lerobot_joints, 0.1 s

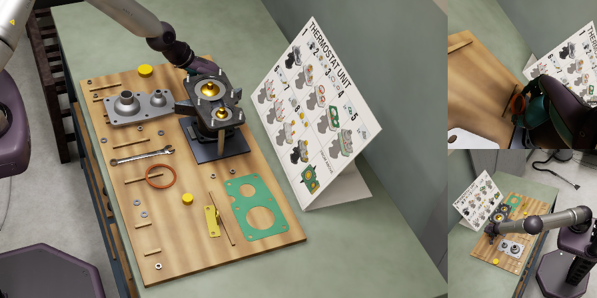R joints -49 71 -37 84 13 6 25, 637 170 854, 1 -24 -97, 100 0 1, 32, tips 15 12 124, 15 73 125, 6 44 67, -10 41 59, -22 41 54. Torso joints 781. Base. Camera 175 -1045 2104, 26 61 -75, 94 -35 5
{"j1.pos": -48.7, "j2.pos": 71.3, "j3.pos": -37.3, "j4.pos": 84.0, "j5.pos": 13.3, "j6.pos": 6.3, "j7.pos": 25.0, "grip.pos": 33, "thumb_x.pos": 14.7, "thumb_y.pos": 11.8, "thumb_z.pos": 124.4, "index_x.pos": 15.5, "index_y.pos": 73.1, "index_z.pos": 125.2, "middle_x.pos": 6.2, "middle_y.pos": 44.4, "middle_z.pos": 66.7, "ring_x.pos": -9.7, "ring_y.pos": 41.4, "ring_z.pos": 59.0, "little_x.pos": -21.6, "little_y.pos": 40.9, "little_z.pos": 53.8, "t1.pos": 781.5, "forward.pos": 0.0, "left.pos": 0.0, "turn_left.pos": 0.0}

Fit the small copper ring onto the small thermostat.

{"j1.pos": -49.4, "j2.pos": 64.8, "j3.pos": -36.9, "j4.pos": 85.3, "j5.pos": 12.6, "j6.pos": 9.6, "j7.pos": 23.7, "grip.pos": 18, "thumb_x.pos": 15.3, "thumb_y.pos": 17.5, "thumb_z.pos": 124.3, "index_x.pos": 16.0, "index_y.pos": 67.6, "index_z.pos": 124.3, "middle_x.pos": 6.2, "middle_y.pos": 44.5, "middle_z.pos": 66.7, "ring_x.pos": -9.8, "ring_y.pos": 41.5, "ring_z.pos": 58.6, "little_x.pos": -21.0, "little_y.pos": 40.5, "little_z.pos": 54.2, "t1.pos": 781.6, "forward.pos": 0.0, "left.pos": 0.1, "turn_left.pos": 0.0}
